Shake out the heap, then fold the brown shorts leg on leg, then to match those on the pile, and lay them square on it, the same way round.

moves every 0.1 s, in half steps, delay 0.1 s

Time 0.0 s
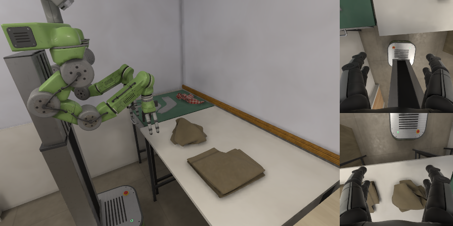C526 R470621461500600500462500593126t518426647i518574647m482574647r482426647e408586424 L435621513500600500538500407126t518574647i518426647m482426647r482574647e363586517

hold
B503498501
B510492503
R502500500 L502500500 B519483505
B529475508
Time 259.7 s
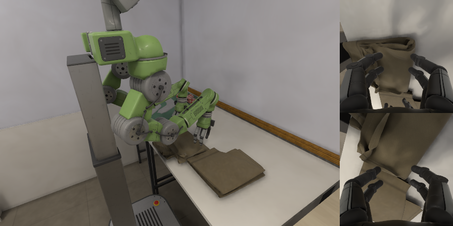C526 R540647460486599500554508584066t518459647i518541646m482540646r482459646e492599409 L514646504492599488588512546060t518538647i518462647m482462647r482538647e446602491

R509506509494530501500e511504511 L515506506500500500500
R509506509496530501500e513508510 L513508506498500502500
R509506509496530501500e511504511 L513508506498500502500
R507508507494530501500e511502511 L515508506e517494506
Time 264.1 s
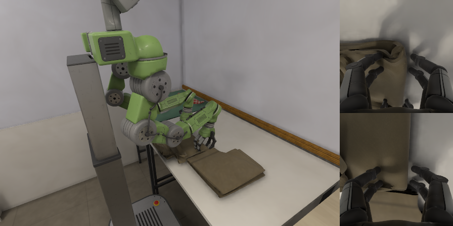C526 R544666464484599499587515547066t518459647i518541646m482540646r482459646e497606414 L521666507489599486588516546060t518538647i518462647m482462647r482538647e454609494

Rm500503502 L498502500
L498502500
L498502498
hold
Rm500504501
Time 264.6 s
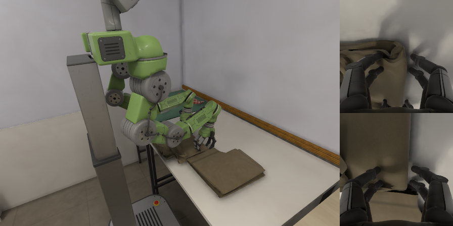C526 R544666464484599499587515547066t518459647i518541646m482539646r482459646e497606414 L521666507490599487588515546060t518538647i518462647m482462647r482538647e454609494

hold
Rm500505501
Rt500503500i500497500m500499501r500503500 Lt500497500i500503500m500503500r500497500
Rt500505500i500495500m500495500r500505500 Lt500495500i500505500m500505500r500495500
Ri500495500 Li500505500m500505500r500495500
Rt500505500i500495500r500505500 Lt500495500i500505500m500505500r500495500
Rt500505500i500495500m500495501r500505500 Lt500495500i500505500m500505500r500495500
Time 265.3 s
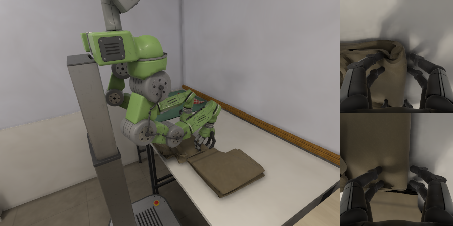C526 R544666464484599499587515547058t518463647i518537646m482538646r482462647e497606414 L521666507490599487588515546053t518534647i518465647m482466647r482534647e454609494

Rt500505500i500495500r500505500 Lt500495500i500505500m500505500r500495500
Rt500505500i500495500r500505500 Lt500495500i500505500m500505500r500495500
R496508497t500505500i500495500m500495500r500505500 Lt500495500i500505500m500506500r500495500
Rt500505500i500495500r500505500 L500500500t500495500i500505500m500506500r500495500
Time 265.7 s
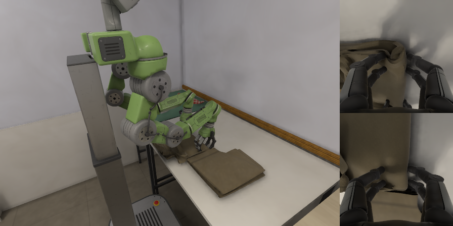C526 R544666464484599499587515547047t518468647i518531646m482537646r482467647e497606414 L521666507489599487588516546043t518529647i518470647m482470647r482529647e453609494

Rt500505500i500495500r500505500 Lt500495500i500505500m500506500r500495500
R496506497t500505500i500495500m500496501r500505500 L500502500t500495500i500506500m500506500r500495500
Rt500505500i500495500m500496501r500505500 Lt500495500i500506500m500506500r500495500
Rt500506500i500495500m500496501r500505500 L498502498t500495500i500506500m500507499r500494500
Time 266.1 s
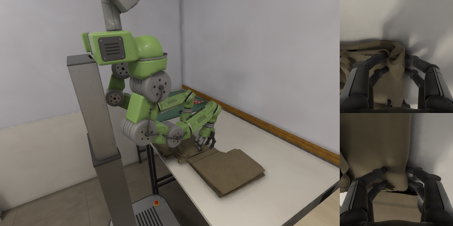C526 R544666464484599499587515547036t518474647i518526647m482534646r482471647e497606414 L521666507489598486588516546031t518522647i518475647m482475647r482524647e454609494

Rt500506500i500495500m500495500r500506500 Lt500495500i500506500m500507499r500494500
R496508499t500506500i500495500r500506500 L500504498t500495500i500507499m500507499r500494499
Rt500506499i500495500m500495500r500506499 Lt500495500i500507499m500507499r500493499
Rt500506500i500495500r500506500 Lt500494500i500503499m500507499r500493499
